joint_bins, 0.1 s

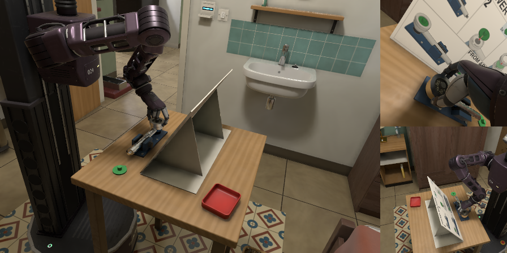R joints 110 -2 -132 132 -120 80 -19, 358 -1 863, -1 0 -100, 93 -36 0, 53, tips 13 7 105, 20 72 105, 5 72 105, -9 36 47, -18 35 43. Torso joints 632. Base. Camera 541 -871 1356, -5 87 -50, 99 11 9

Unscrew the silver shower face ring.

130 135 122 133 108 120 112 121 128 122 129 128 131 128 128 131 129 128 128 128 128 128 128 128 128 128 128
